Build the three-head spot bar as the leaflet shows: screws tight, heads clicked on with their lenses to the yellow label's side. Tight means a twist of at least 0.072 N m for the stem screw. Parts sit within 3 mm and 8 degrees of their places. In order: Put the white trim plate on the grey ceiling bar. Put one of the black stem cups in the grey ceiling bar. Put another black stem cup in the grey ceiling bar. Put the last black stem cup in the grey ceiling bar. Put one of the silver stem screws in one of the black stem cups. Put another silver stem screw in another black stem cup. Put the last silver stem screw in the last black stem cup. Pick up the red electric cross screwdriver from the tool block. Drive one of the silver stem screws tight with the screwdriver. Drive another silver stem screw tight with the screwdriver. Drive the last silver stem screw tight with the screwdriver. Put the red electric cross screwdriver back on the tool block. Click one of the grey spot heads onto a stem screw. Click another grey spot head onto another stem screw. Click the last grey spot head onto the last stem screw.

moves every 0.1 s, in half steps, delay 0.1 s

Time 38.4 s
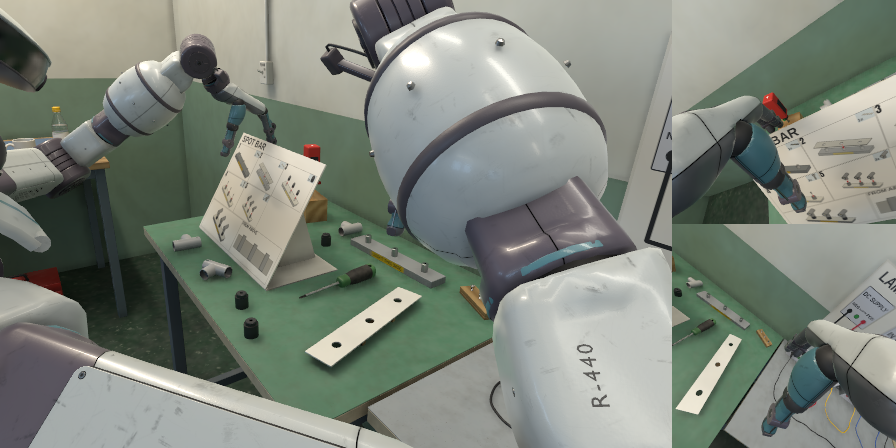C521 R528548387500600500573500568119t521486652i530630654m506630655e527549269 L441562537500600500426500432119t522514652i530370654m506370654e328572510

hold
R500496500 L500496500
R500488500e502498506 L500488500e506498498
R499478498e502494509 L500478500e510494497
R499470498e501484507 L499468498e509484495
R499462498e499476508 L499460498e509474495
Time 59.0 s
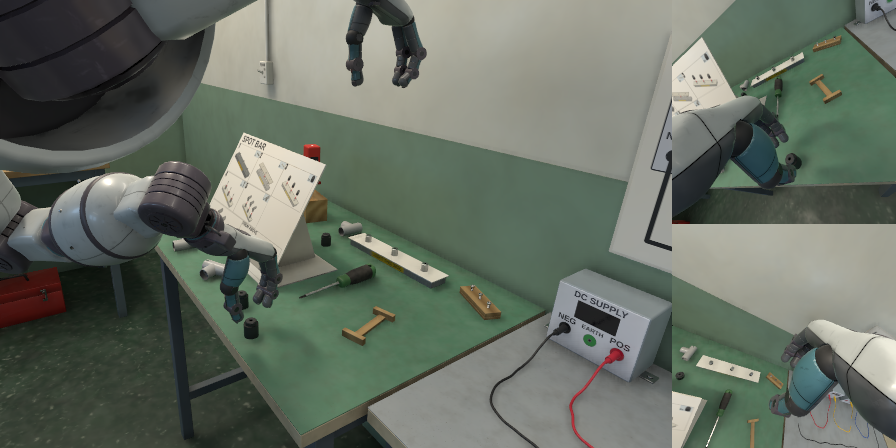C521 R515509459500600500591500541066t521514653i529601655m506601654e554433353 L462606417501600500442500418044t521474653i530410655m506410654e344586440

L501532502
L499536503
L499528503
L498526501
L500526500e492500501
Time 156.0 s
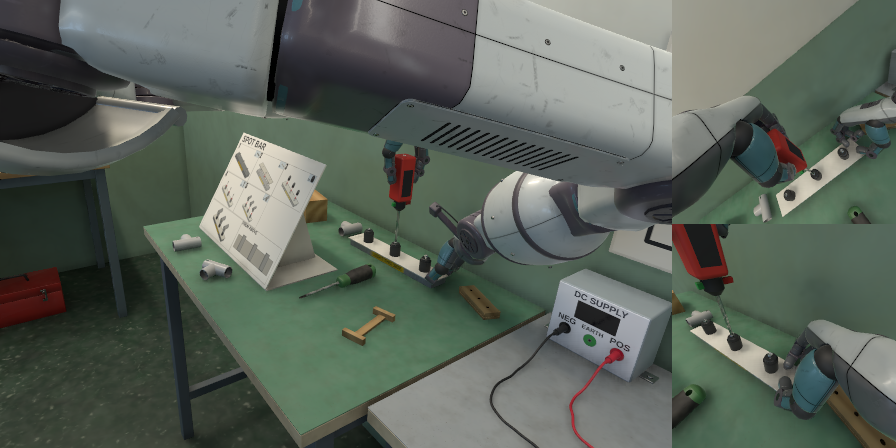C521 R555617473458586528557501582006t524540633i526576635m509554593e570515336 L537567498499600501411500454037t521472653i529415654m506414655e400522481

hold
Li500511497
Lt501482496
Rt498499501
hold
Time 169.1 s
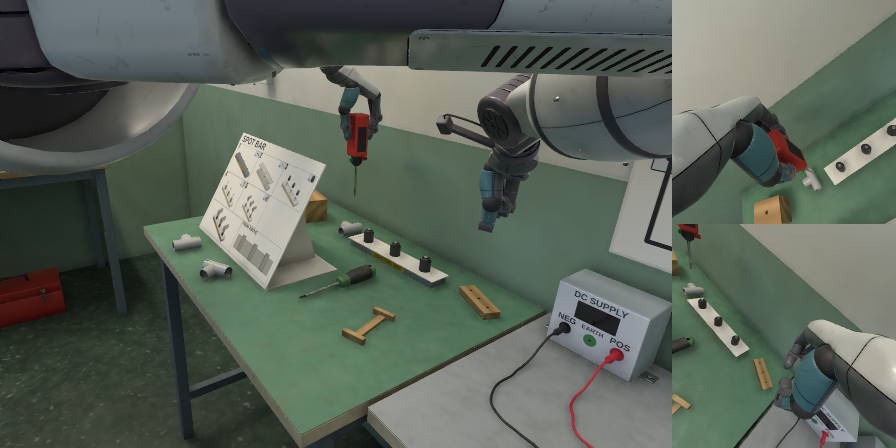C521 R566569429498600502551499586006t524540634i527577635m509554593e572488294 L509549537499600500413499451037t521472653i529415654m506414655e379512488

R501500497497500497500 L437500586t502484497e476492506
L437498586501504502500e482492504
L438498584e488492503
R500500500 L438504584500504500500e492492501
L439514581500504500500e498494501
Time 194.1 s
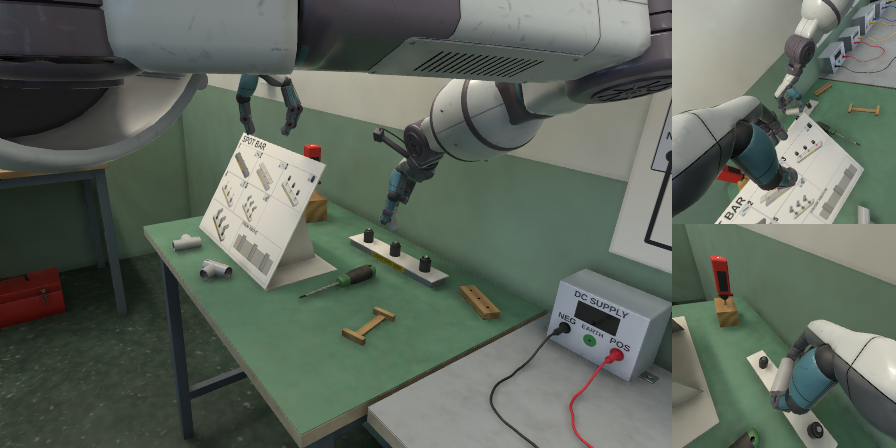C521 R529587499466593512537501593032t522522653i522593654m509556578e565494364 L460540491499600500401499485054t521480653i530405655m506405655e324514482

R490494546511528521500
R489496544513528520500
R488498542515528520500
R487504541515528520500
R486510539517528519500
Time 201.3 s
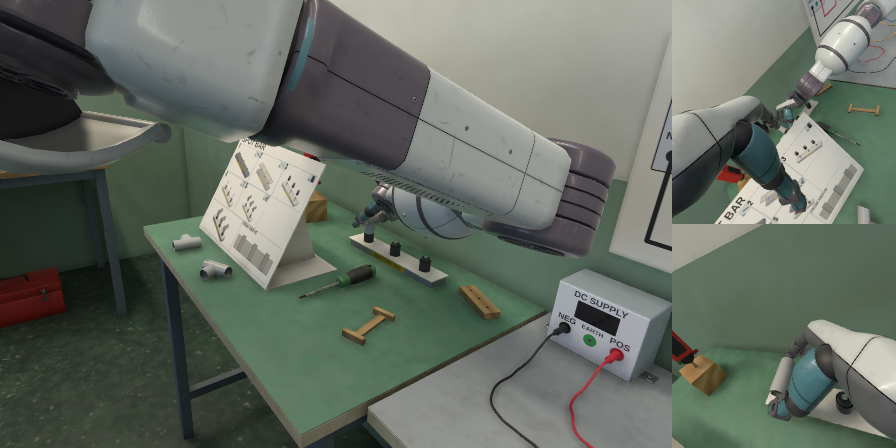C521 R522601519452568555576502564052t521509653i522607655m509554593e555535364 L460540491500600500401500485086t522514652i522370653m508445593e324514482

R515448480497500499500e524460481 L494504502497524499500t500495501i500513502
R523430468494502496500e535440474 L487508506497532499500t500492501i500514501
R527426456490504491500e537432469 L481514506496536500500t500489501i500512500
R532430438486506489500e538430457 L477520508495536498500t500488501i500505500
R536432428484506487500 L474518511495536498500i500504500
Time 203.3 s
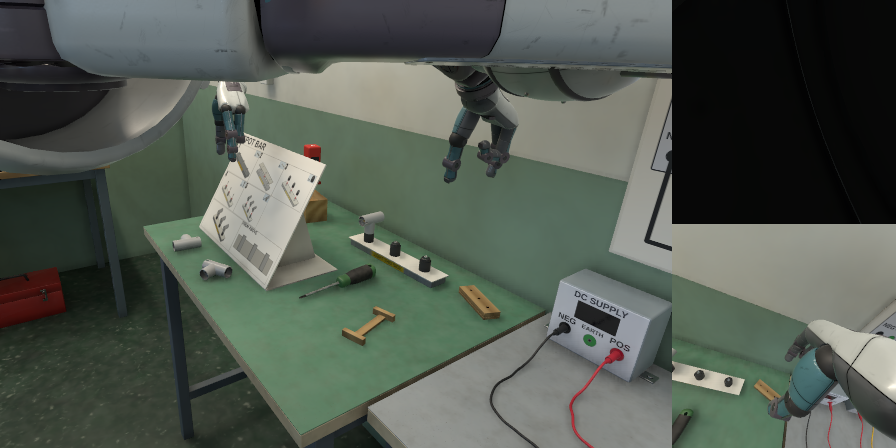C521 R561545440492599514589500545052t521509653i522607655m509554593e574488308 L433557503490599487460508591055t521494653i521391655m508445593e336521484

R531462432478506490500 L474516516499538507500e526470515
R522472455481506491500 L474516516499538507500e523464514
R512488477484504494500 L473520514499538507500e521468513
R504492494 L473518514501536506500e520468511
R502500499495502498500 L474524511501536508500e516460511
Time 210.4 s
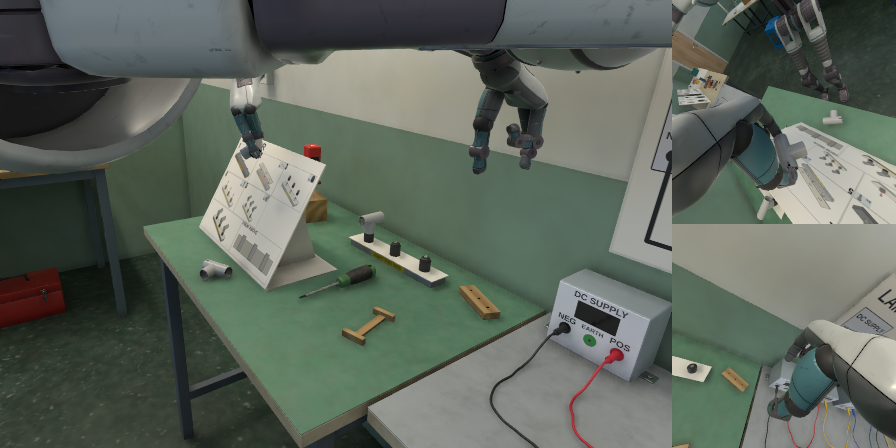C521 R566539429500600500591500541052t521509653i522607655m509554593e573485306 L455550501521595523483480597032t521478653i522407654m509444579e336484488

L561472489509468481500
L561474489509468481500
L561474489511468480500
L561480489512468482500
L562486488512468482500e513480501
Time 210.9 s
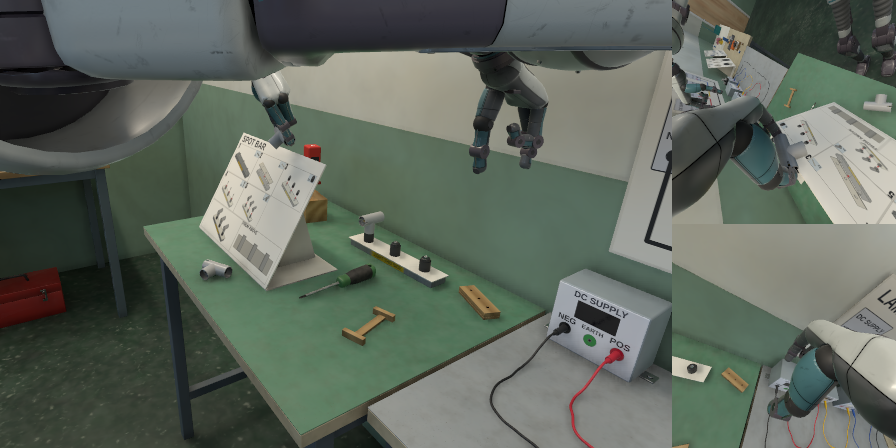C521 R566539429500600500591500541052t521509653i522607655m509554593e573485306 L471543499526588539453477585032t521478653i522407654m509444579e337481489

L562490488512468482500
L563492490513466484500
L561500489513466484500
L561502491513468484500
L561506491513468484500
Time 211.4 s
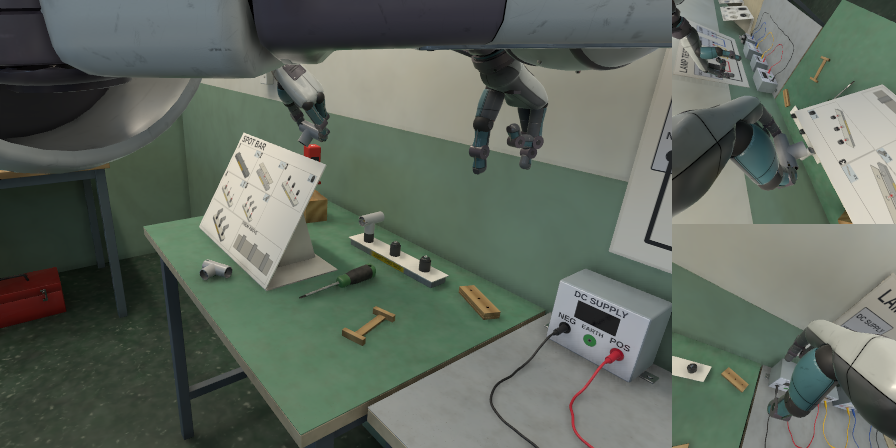C521 R566539429500600500591500541052t521509653i522607655m509554593e573485306 L487542498522580556426477563032t521478653i522407654m509444579e346476490

L562510493513468485500
L562514493513468485500e564510507
L562518493513468485500
L560524493514468487500
L559524496514466487500
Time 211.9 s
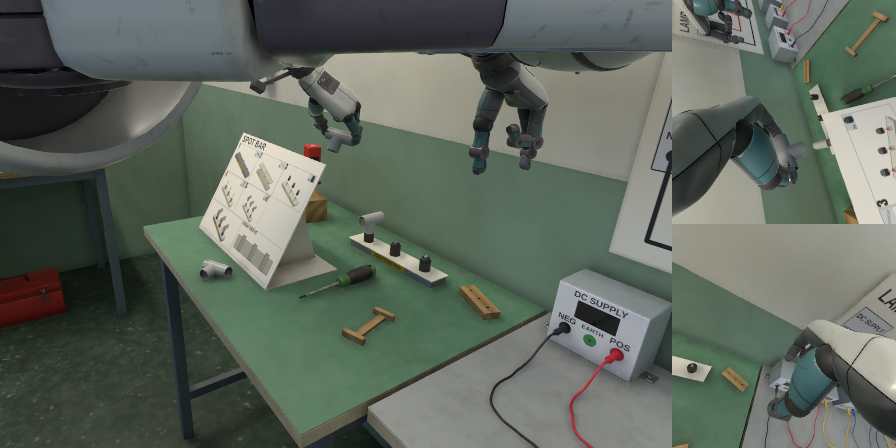C521 R566539429500600500591500541052t521509653i522607655m509554593e573485306 L503545497512571569409481536032t521478653i522407654m509444579e363480491

L559530496517466488500
L561532495517466488500
L561536495517466488500e597544486
L557540497518466490500e600542480
L556544499518468492500e603544475
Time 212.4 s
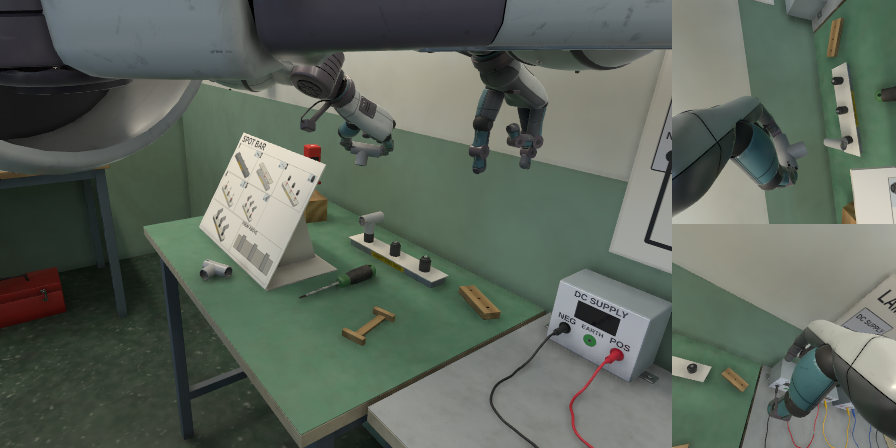C521 R566539429500600500591500541052t521509653i522607655m509554593e573484306 L517553497494561579401488503032t521478653i522407654m509444579e387492489

L556552498517468495500e605550470
L556552498517466495500e608550462
L554556498517466495500e609550455
L550564500518466496500e608554447
L548568501519466498500e605558437
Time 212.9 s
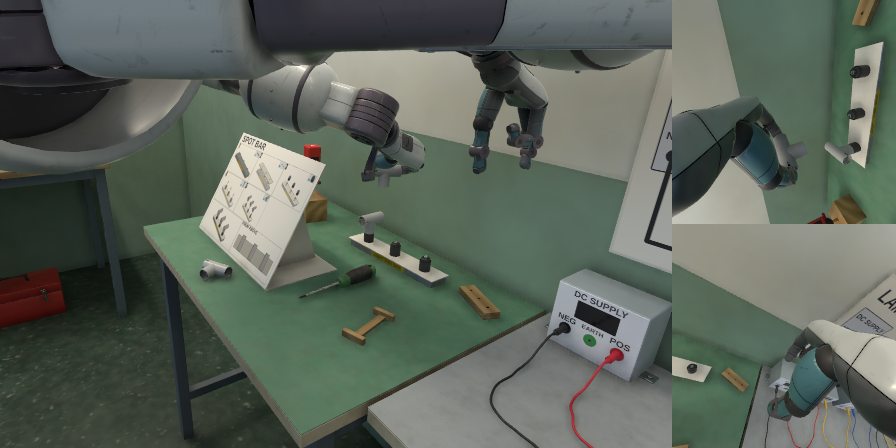C521 R566539429500600500591500541052t521509653i522607655m509554593e573485306 L530567498471551581405493470032t521478653i522407654m509444579e415505479

L546574500520468500500e603562427
L541582499520468500500e595584417
L534590498519470503500e580612408
L525592498515472504500e566622401
L514578498511478504500e549598411
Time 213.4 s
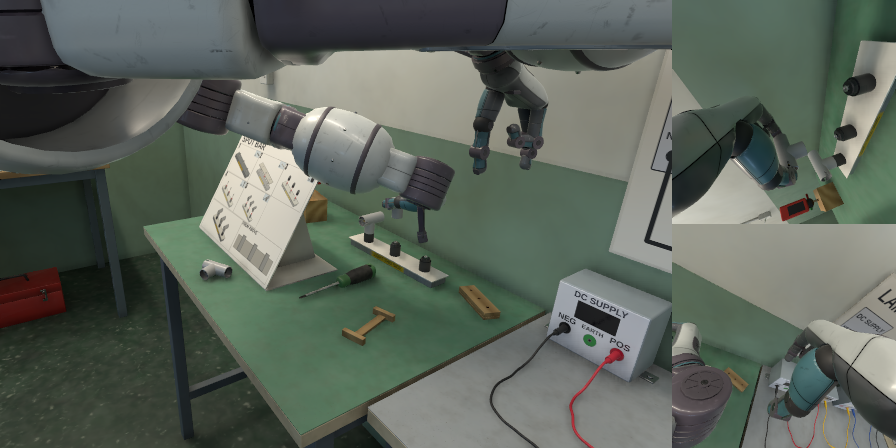C521 R566539429500600500591500541052t521509653i522607655m509554593e573485306 L539588498446538575418498443032t521478653i522407654m509444579e438529457

L506560499509486505500e533568431
L502532499e516536461
Le503514486
L500500500502502499500
hold
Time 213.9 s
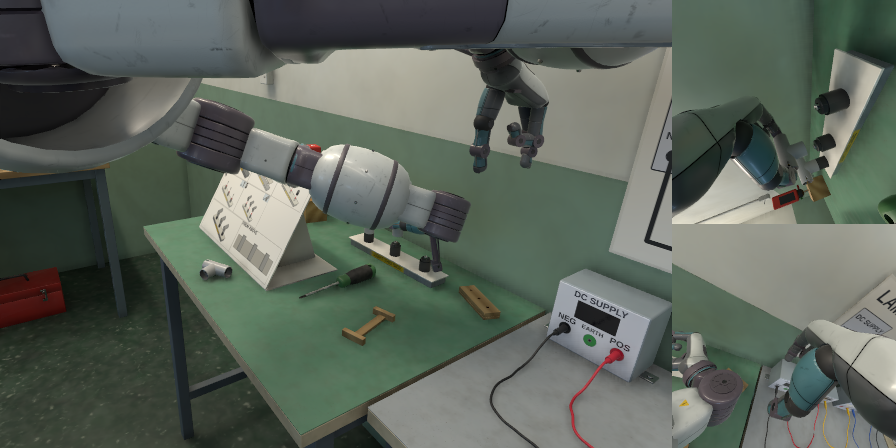C521 R566539429500600500591500541052t521509653i522607655m509554593e573484305 L539595498441535573422499437032t521478653i522407654m509444579e443537447

L499506498
L499508498498498501500
L497516499497496503500e507516486
L497516499497496503500e505522482
L499516498e501520487
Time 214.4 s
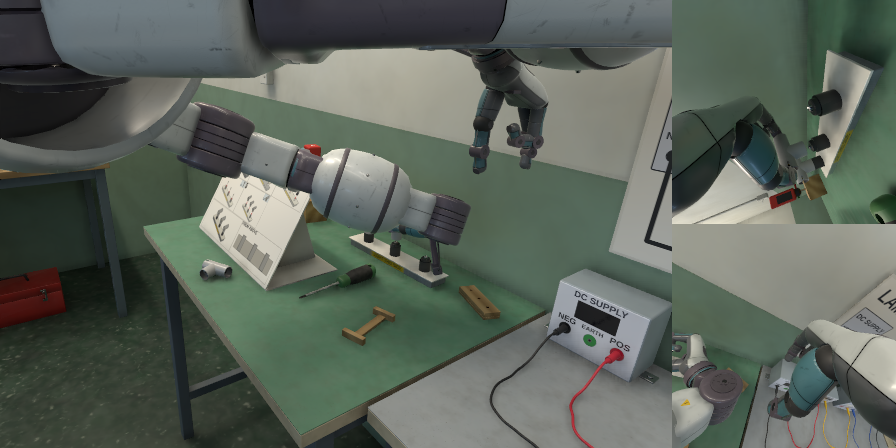C521 R566539429500600500591500541052t521509653i522607655m509554593e573485306 L539599497439535571424496436032t521478653i522407654m509444579e443541444

L500508500
L500510500
L500510500
L500510500
L498512501
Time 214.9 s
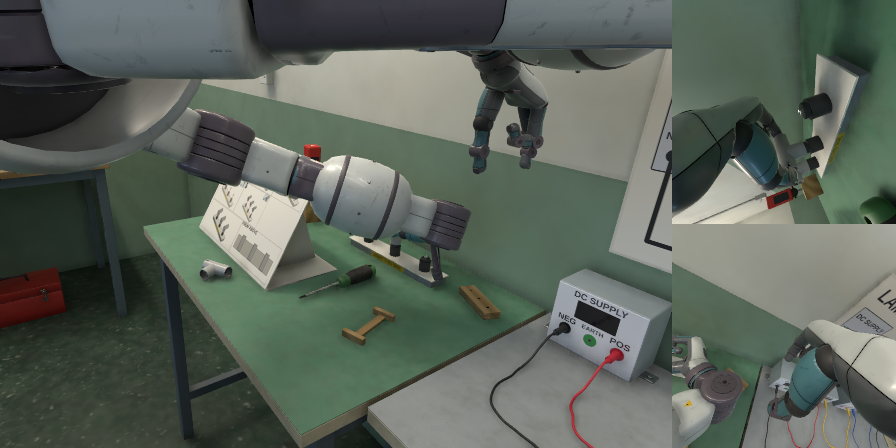C521 R566539428500600500591500541052t521509653i522607655m509554593e573485305 L539601497439535571424497436032t521478653i522407654m509444579e444542443

L498514501
L498516501
L498518501
L498520501t506477496
L497520499
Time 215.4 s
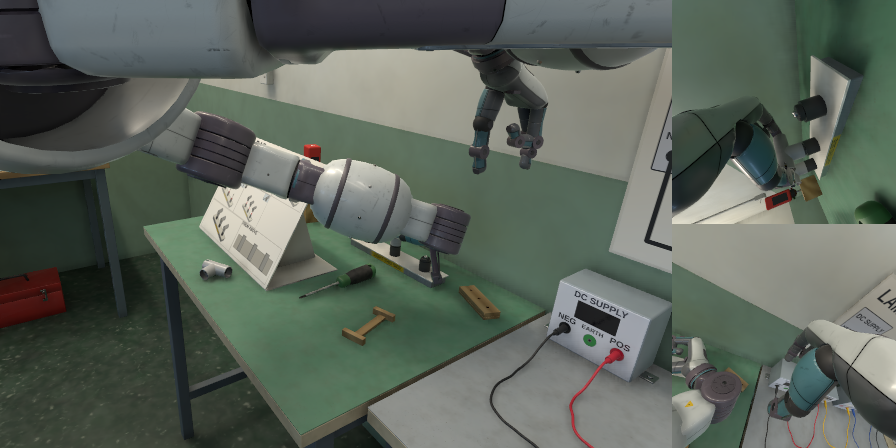C521 R566539428500600500591500541052t521509653i522607655m509554593e573485306 L539603498439535571424497436032t516477653i521406654m509444579e444543441

L497516499
hold
L498516501
hold
L498514501
L496504502
L496494502t507478496i503523496
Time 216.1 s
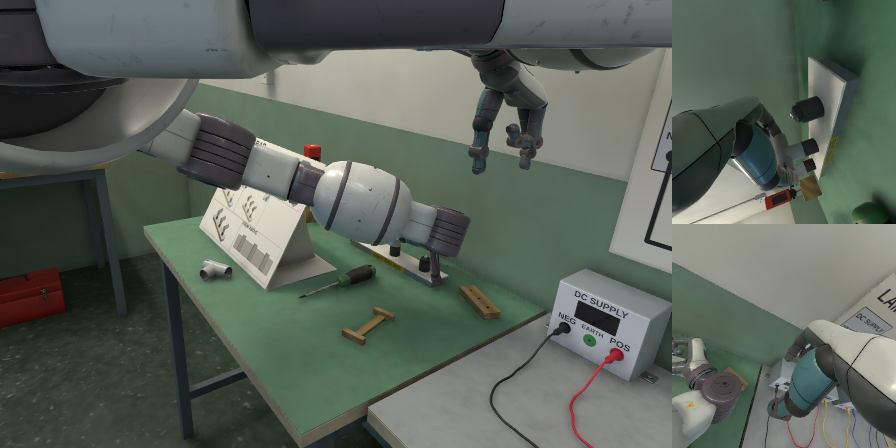C521 R566539428500600500591500541052t521509653i522607655m509554593e573485306 L539603497439534571424498436032t516477653i521406654m509444579e444543441

L498482501
L498474501
L501466502t500477496
L500470500
L500484496t496477496i503522496
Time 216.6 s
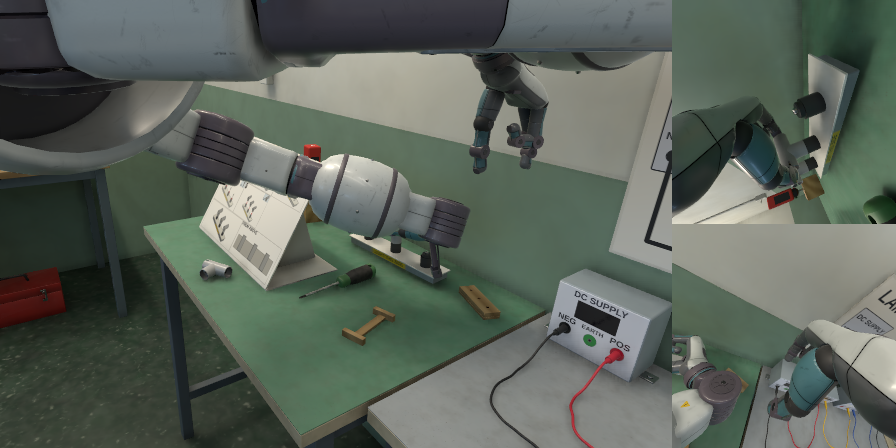C521 R566539429500600500591500541052t521509653i522607655m509554593e573485305 L539597498439535571423497436032t523478653i522407654m509444579e443541445

L500494496
hold
hold
L500498500t498478496i503521496
hold
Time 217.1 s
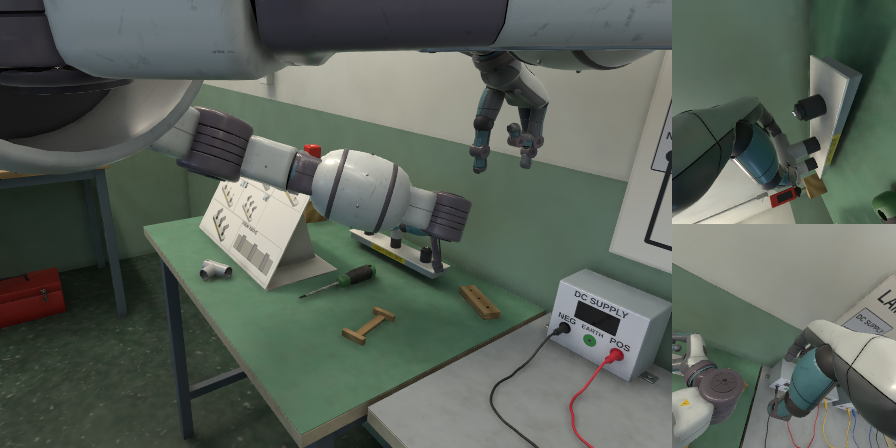C521 R566539429500600500591500541052t521509653i522607655m509554593e573485305 L539596498439535571424497436032t521478653i522407654m509444579e443541445

hold
Lt497479496
hold
L499504498
L499510498
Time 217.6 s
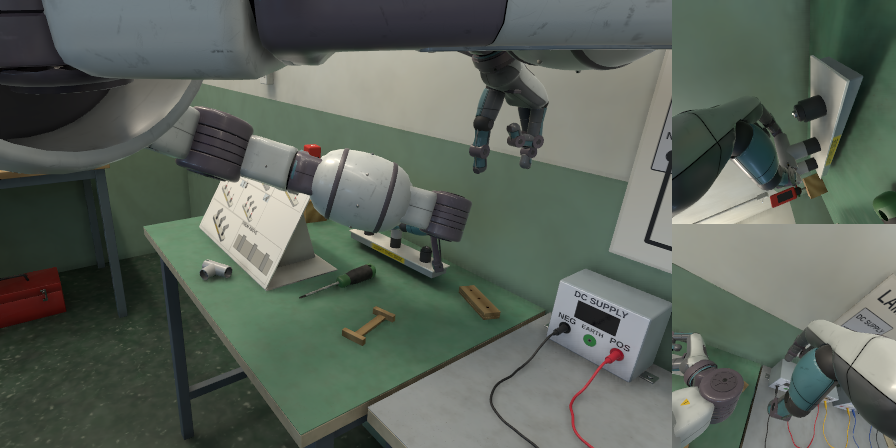C521 R566539429500600500591500541052t521509653i522607655m509554593e573485305 L539596498439535571424497436032t519478653i523407655m509444579e443541445

L499514498
L499514498
L499514498
L500512500
L500510500
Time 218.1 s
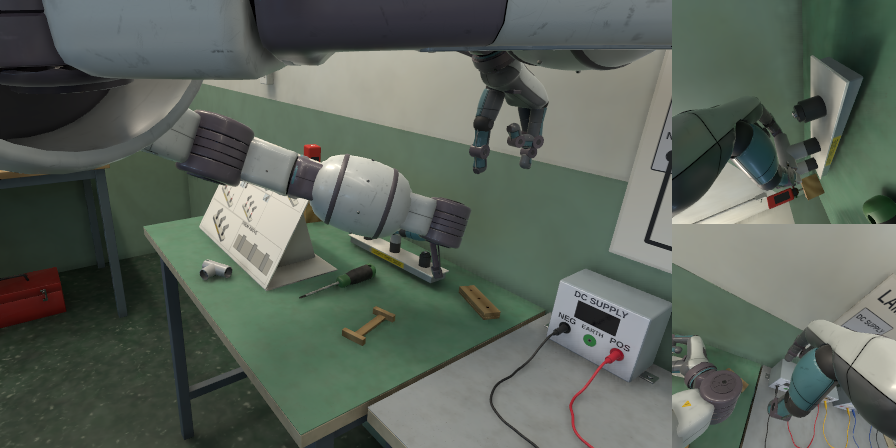C521 R566539429500600500591500541052t521509653i522607655m509554593e573485305 L539600498439535571424497435032t519478653i523407655m509444579e443543443

L499508498
L499506498
L500504500
L500504500
hold
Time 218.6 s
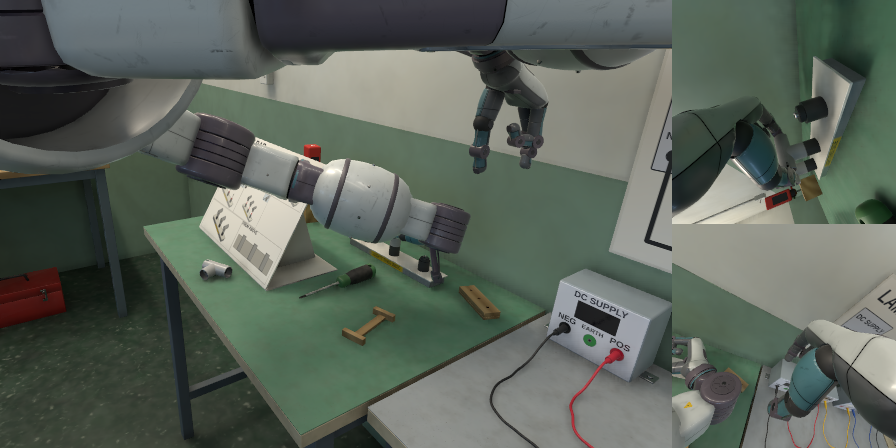C521 R566539429500600500591500541052t521509653i522607655m509554593e573485305 L539602498439535571424497435032t518478653i523407655m509444579e444543442

hold
L500504500t500485497i502516497
Lt500495499i501505499
Lt501500500i500499500
Lt501500500
Li500498500
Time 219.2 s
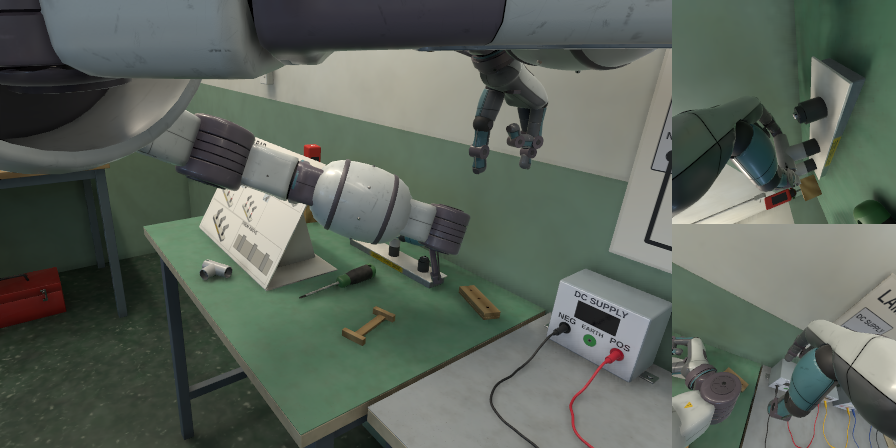C521 R566539428500600500591500541052t521509653i522607655m509554593e573485306 L539602497439535571424497436035t517481653i522406654m509444579e444544442

Lt501500500
Lt500502500i500497500
Lt502506500i500492500m500501504
Lt504510500i500488500m500500507
Lt504510500i500488500m500500507
Lt502506500i499494500m500500508
Lt501502500i499499500m500501506
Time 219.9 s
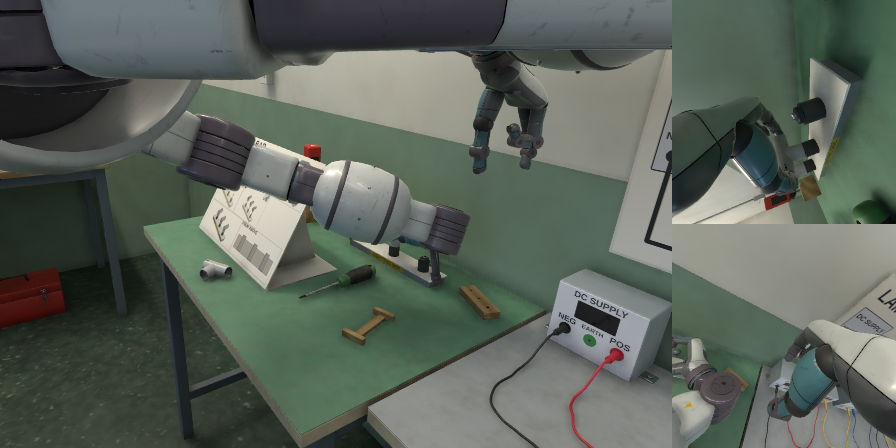C521 R566539429500600500591500541052t521509653i522607655m509554593e573485306 L539603497439535571424496436052t521491653i522392654m509445586e444544442

Lm500501505
hold
Lm500500502
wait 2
R500470500 L510478487499500498500t500501500i500498500
R500438500 L517454475497502497500e502478514
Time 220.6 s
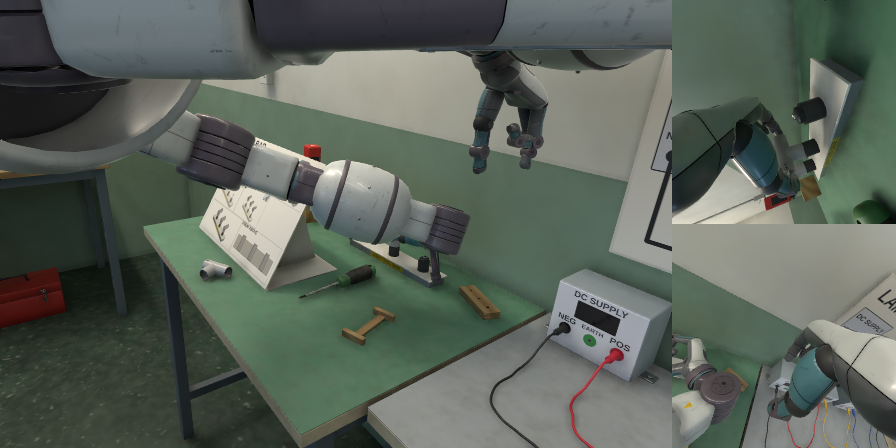C521 R566539428500600500591500541052t521509653i522607655m509554593e573484306 L539602497439535571424496436052t521492653i521393654m509446593e444543442

R500410500 L510440463489510494500e477474543
R497408499 L491446454480516489500e444486566
R496410502 L467454449475518487500e420500576
R497424503 L447462449471518489500e408508575
R499444503 L430474450470520491500e399514568
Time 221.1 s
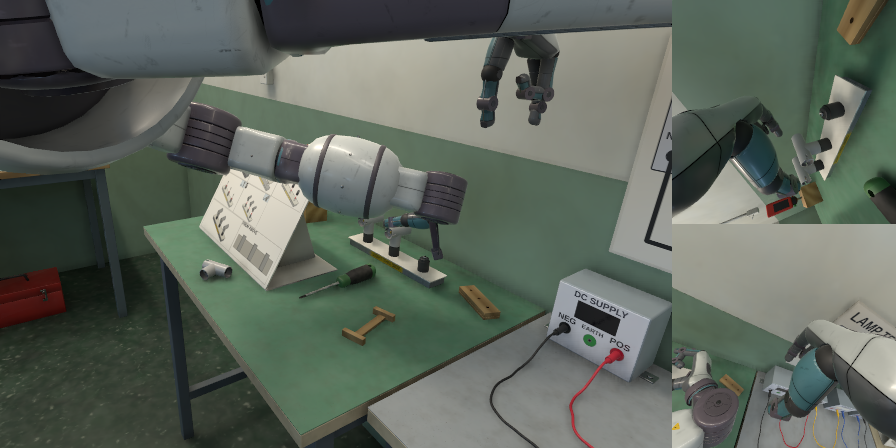C521 R566516428500600500591500541052t521509653i522607655m509554593e573478307 L538589485452551571416494447054t521493653i521391654m509446593e428541458

R503462501 L424480450471520493500e397516558
R502480499 L418486451470518496500e397520549
L411492451468518497500e396522541
L408496455466518497500e391520536
L405496458466518497500e391518530
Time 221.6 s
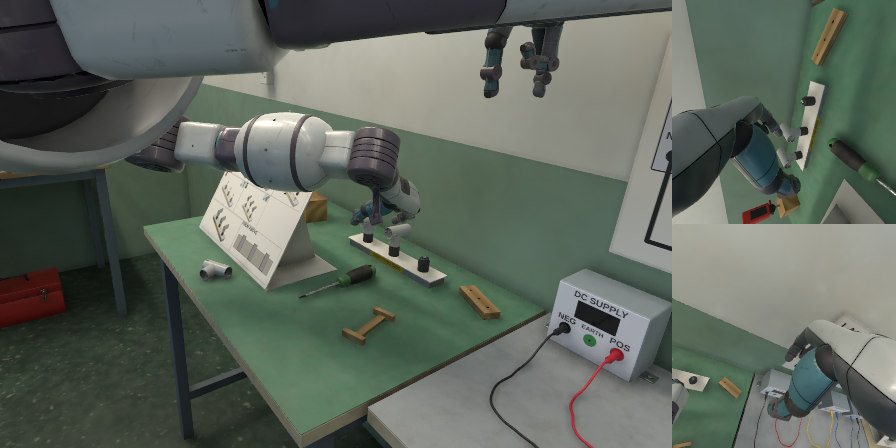C521 R566509429500600500591500541052t521509653i522607655m509554593e573476308 L517585471469572563406489467054t521493653i521391654m509446593e399545471

L403502462467518499500e388518523
L402502466467518499500e386512519
L404502470467516499500e384506514
L404506474465516500500e380504511
L405506482464518498500e377498508
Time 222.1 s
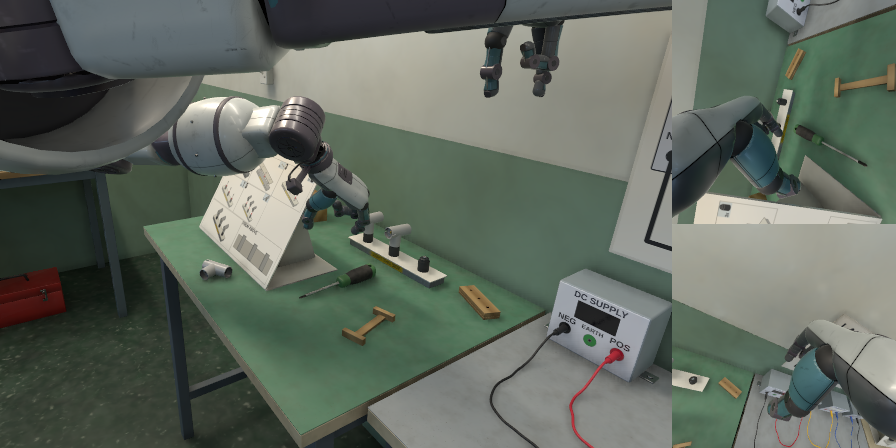C521 R566509429500600500591500541052t521509653i522607655m509554593e573476308 L492586461481588544402484488054t521493653i521391654m509446593e368548476

L406510491464518498500e374494502
L408512499464516498500e375486498
L409512507464516498500
L411518515464516498500
L412518523464518498500
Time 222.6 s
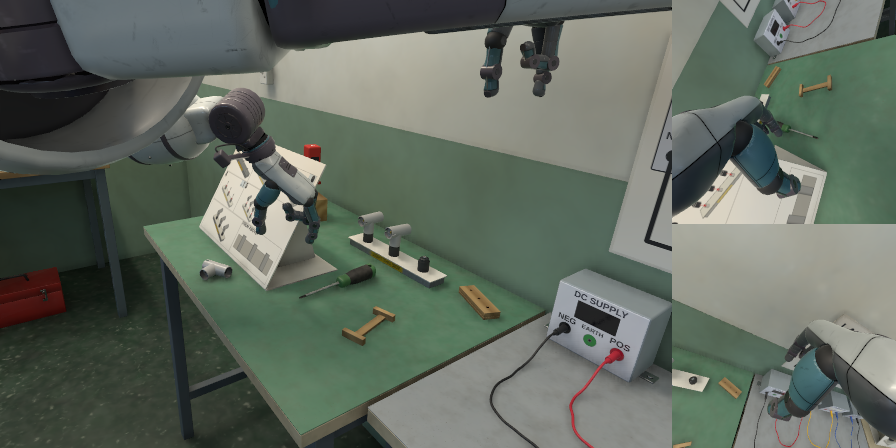C521 R566509429500600500591500541052t521509653i522607655m509554593e573476308 L468588458488598518401486509054t521493653i521391654m509446593e336544475

L416522532465518500500
L419526540465518500500
L423530544463518501500
L427534547463516501500
L432540549464516503500
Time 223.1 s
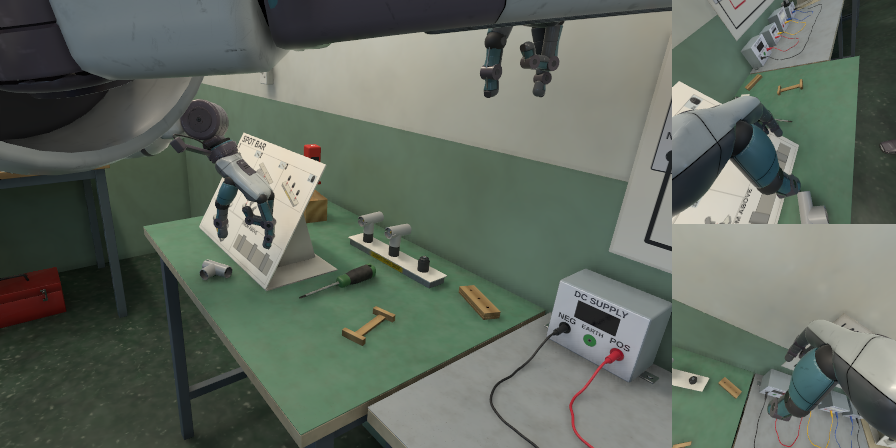C521 R566509429500600500591500541052t521509653i522607655m509554593e573476308 L447595466489599490405493530054t521493653i521391654m509446593e315539470

L438548547467518504500
L450554541470518506500
L464558533473516508500
L479554522479514507500
L490546513485510506500
